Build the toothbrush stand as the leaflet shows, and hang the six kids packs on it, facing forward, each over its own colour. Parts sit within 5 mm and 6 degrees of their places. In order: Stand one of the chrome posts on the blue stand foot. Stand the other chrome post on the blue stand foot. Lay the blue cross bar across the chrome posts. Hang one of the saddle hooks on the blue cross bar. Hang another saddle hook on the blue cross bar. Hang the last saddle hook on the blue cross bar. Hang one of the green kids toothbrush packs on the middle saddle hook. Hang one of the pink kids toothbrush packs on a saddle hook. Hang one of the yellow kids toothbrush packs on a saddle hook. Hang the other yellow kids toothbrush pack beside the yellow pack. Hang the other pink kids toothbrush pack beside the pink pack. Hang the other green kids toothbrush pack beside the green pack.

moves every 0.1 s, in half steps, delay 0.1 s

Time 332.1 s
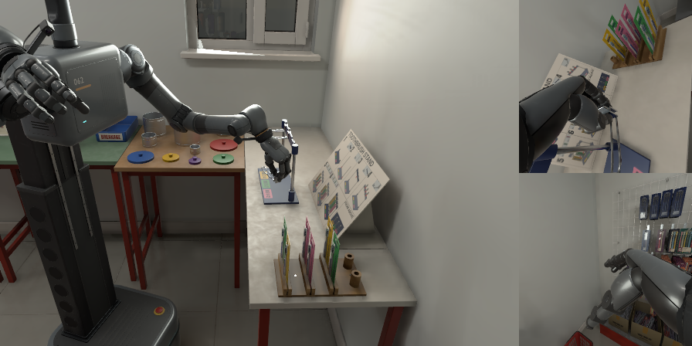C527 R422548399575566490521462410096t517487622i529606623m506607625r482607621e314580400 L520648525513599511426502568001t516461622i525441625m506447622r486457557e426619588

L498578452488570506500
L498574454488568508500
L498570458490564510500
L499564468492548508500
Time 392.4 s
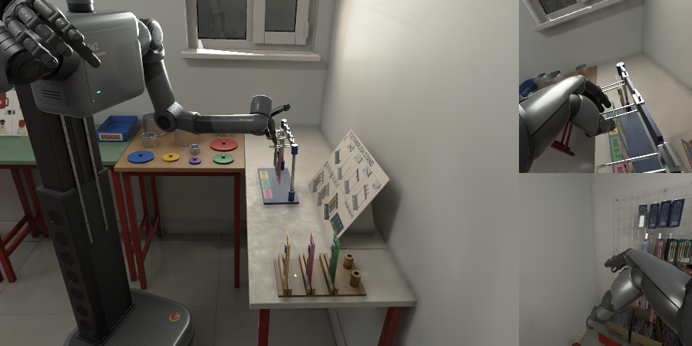C527 R434524390574566486517462409096t517487622i529606623m506607625r482607621e327556397 L517635586534593516527507404025t517474624i525433625m506432625r487460566e420610566

L520498503
L520496503
L520498503
L520498503
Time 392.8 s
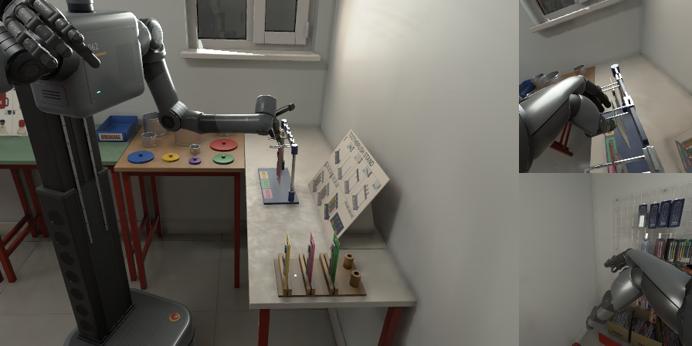C527 R434524390574566486517462409096t517487622i529606623m506607625r482607621e327556397 L521634586534593516527507404025t517474624i525433625m506432625r487460566e424609566

L512498502
L504498500
hold
hold
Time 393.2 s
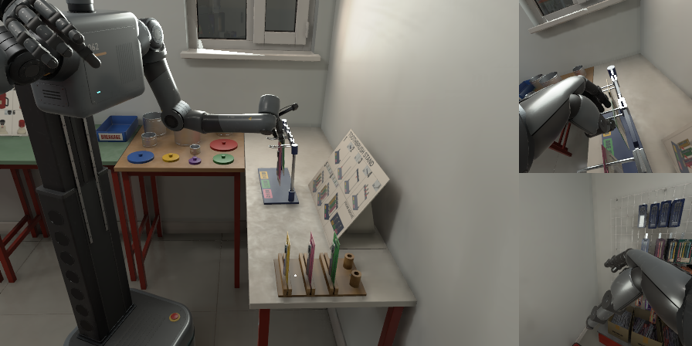C527 R434524390574566486517462409096t517487622i529606623m506607625r482607621e327556397 L524634586534593516527507404025t517474624i525433625m506432625r487460566e427609565

hold
hold
hold
hold
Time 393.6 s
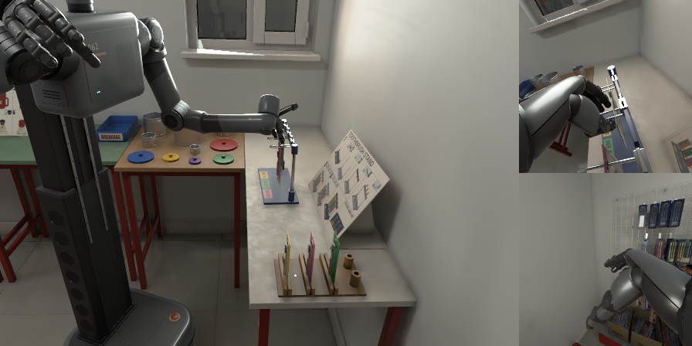C527 R434524390574566486517462409096t517487622i529606623m506607625r482607621e327556397 L524634586534593516527507404025t517474624i525433625m506432625r487460566e427609565

hold
hold
hold
hold
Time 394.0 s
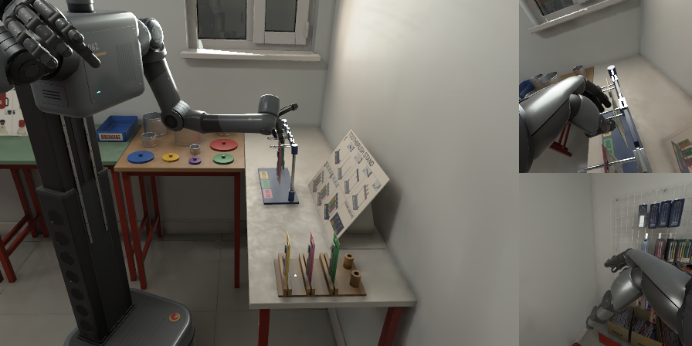C527 R434524390574566486517462409096t517487622i529606623m506607625r482607621e327556397 L523634586534593516527507404025t517474624i525433625m506432625r487460566e427609565

hold
hold
L486492499
L474480497
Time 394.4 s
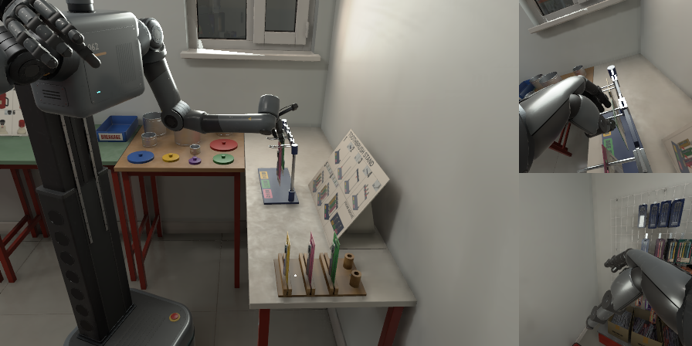C527 R434524390574566486517462409096t517487622i529606623m506607625r482607621e327556397 L523634586534593516527507404025t517474624i525433625m506432625r487460566e427609565

L476464491
L483452481
L489456462
L494474446
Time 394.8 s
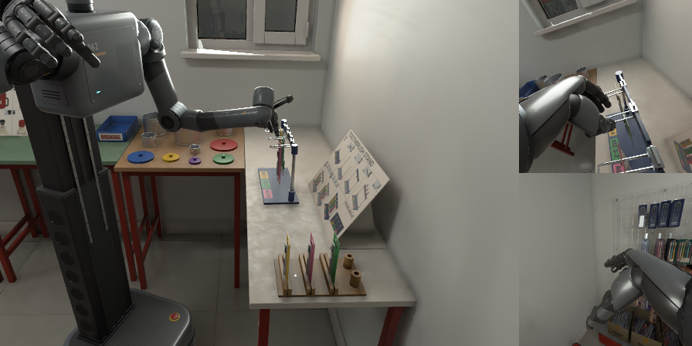C527 R434524390574566486516462409096t517487622i529606623m506607625r482607621e327556397 L518626583535592516527507404025t517474624i525432625m506432625r487460566e424609565

L493500432502500500500e501500476
L489520428e495502474
L492526440e495502474
L498518460
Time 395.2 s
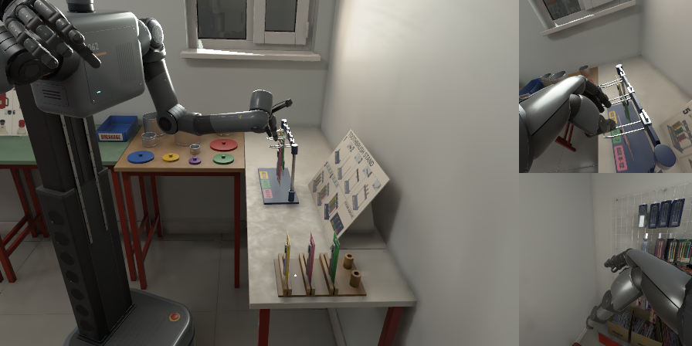C527 R434524390574566486517462409096t517487622i529606623m506607625r482607621e327556397 L517627569535592517527508404025t517474624i525433625m506432625r487460566e424610559

L499510480
L500504494
hold
hold
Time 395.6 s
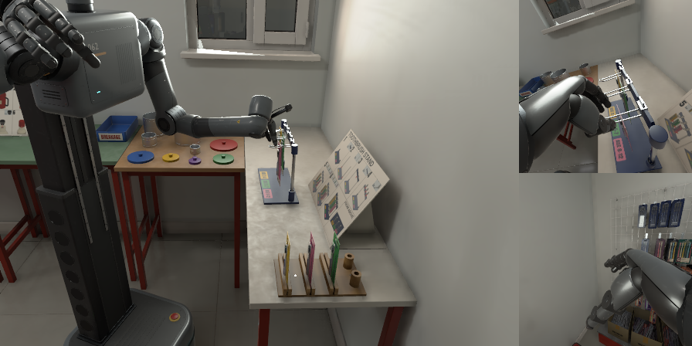C527 R434524390574566486517462409096t517487622i529606623m506607625r482607621e327556397 L516628565535592517527507404025t517474624i525433625m506432625r487460566e424610556

L502520502
L504536504498500500500
L508534506
L514520505
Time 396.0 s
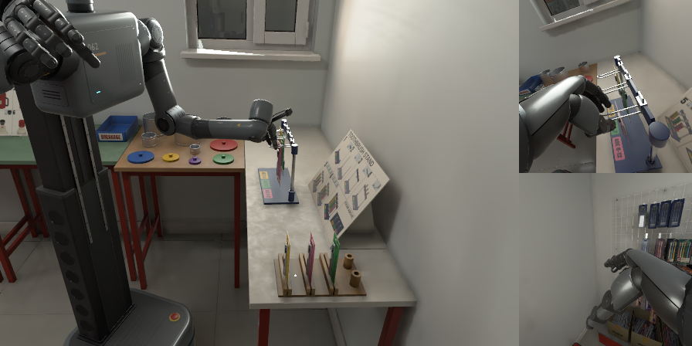C527 R434524390574566486517462409096t517487622i529606623m506607625r482607621e327556397 L517633565534592516527507404025t517474624i525432625m506432625r487460566e424610556

L518508503
L520502503
L520498503
L520496503
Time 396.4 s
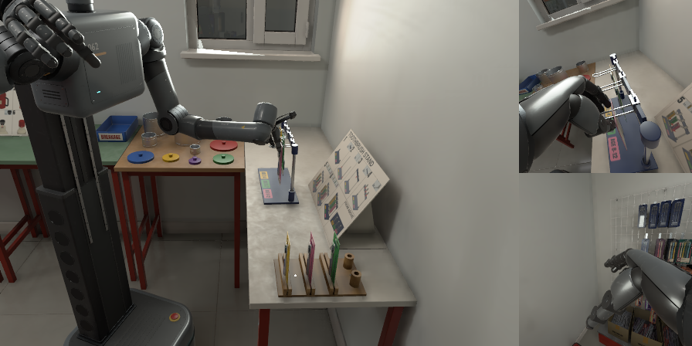C527 R434524390574566486517462409096t517487622i529606623m506607625r482607621e327556397 L521635566534592516527507404025t517474624i525432625m506432625r487460566e426609556

L520496503
L520498503
hold
L504500500
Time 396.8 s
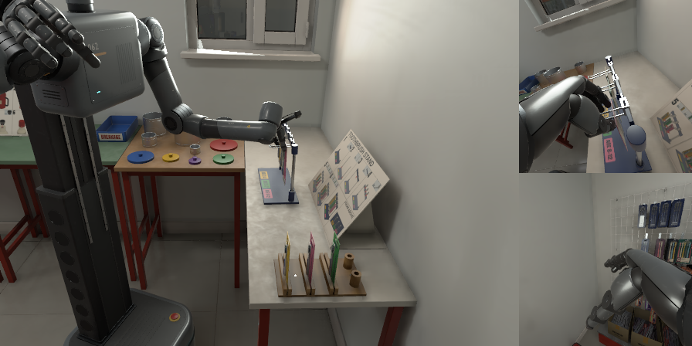C527 R434524390574566486517462409096t517487622i529606623m506607625r482607621e327556397 L525635566534593516527507404025t517474624i525432625m506432625r487460566e430608556

hold
hold
hold
hold
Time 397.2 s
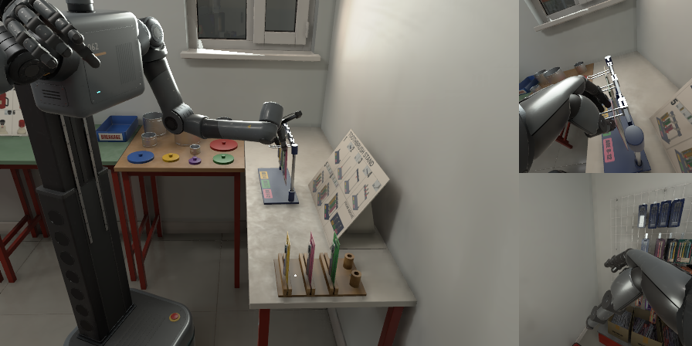C527 R434524390574566486516462409096t517487622i529606623m506607625r482607621e327556397 L525634566535592516527507404025t517474624i525432625m506432625r487460566e430608556

hold
L486490499t500497500i500501500m500501500
L474480495500502500500t500498500i500502500m500502500
L475470485500508502500
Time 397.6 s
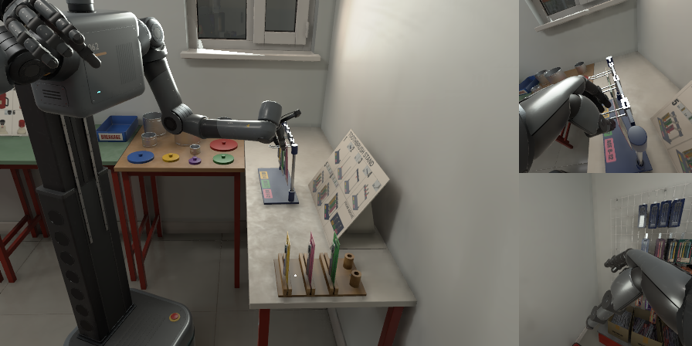C527 R434524390574566486517462409096t517487622i529606623m506607625r482607621e327556397 L524633566535592516527507404023t517473624i525433625m506433625r487460566e429608556

L483464471502518504500
L494464444506538506500e487504514
L501468418508558508500e487504520
L502472404508568508500e487502520
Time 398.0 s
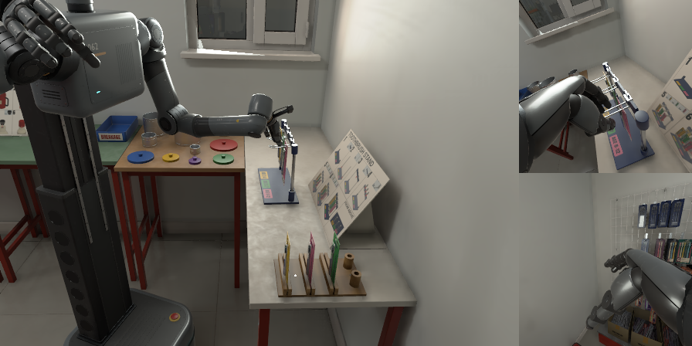C527 R434524390574566486517462409096t517487622i529606623m506607625r482607621e327556397 L521626557535593511505510401021t517472624i525434625m506434625r487460566e426609557

L502474398510570506500e491502518
L502478396510570504500e497500516
L502482394510570504500e511496524
L502488392510568502500e519494527
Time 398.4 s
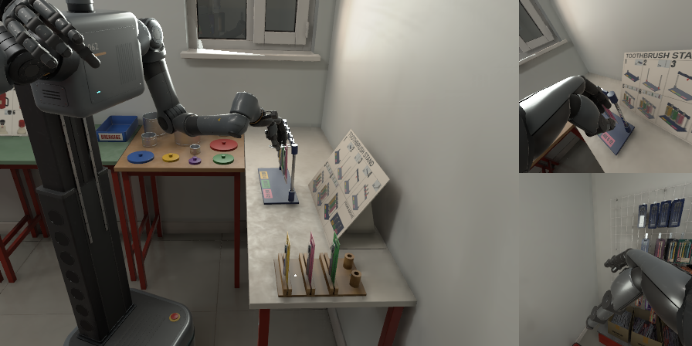C527 R434524390574566486517462409096t517487622i529606623m506607625r482607621e327556397 L521620533534594500454517413021t517472624i525434625m506434625r487460566e424610561

L504496394510564500500e519494517
L504504392510562498500e520494509
L504512392510560498500e522492503
L504518394508554498500e524492495
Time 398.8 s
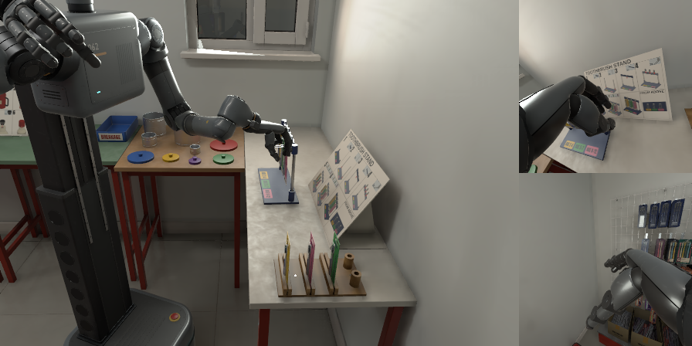C527 R434524390574566486517462409096t517487622i529606623m506607625r482607621e327556397 L521619509532594493419524446021t517472624i525434625m506434625r487460566e429608564

L504520394504546498500e527492485
L506522394502538500500e529492471
L506522392500532504500e541484464
L506520392500526508500e548478456
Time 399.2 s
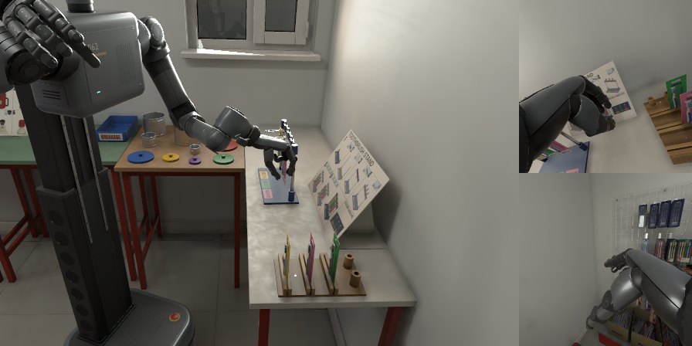C527 R434524390574566486516462409096t517487622i529606623m506607625r482607621e327556397 L522624486530595487406526476021t517472624i525434625m506434625r487460566e435606561

L508518392498520510500e562468454
L508516392498516512500e574456451
L510516394498510512500e576444443
L510520400497506514500e564442436
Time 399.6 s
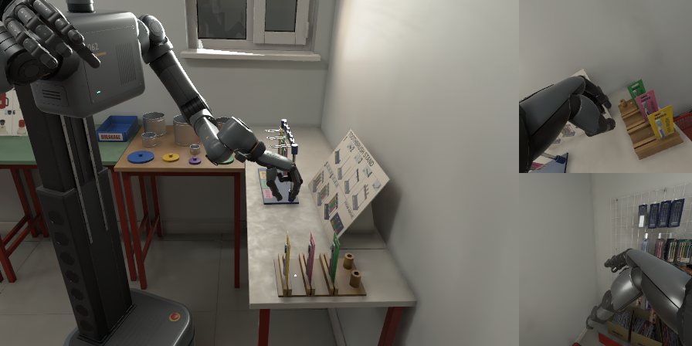C527 R434524390574566486516462409096t517487622i529606623m506607625r482607621e327556397 L522628462520597484402519491021t517472624i525434625m506434625r487460566e448600551

L509524412497504514500e539452429
L506528438498504510500
L503530464
L503520486498500502500
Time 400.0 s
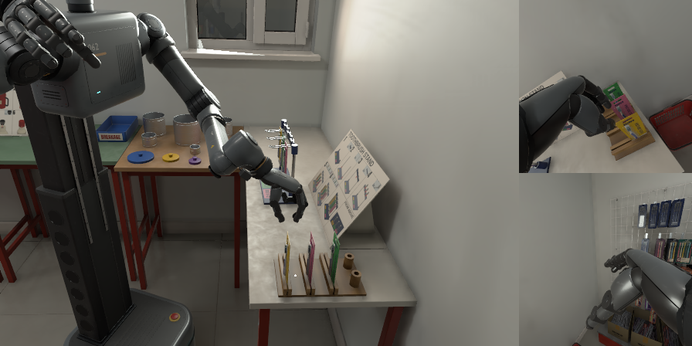C527 R434524390574566486516462409096t517487622i529606623m506607625r482607621e327556397 L523634445511598483401511495021t517472624i525434625m506434625r487460566e456590537

hold
hold
hold
hold
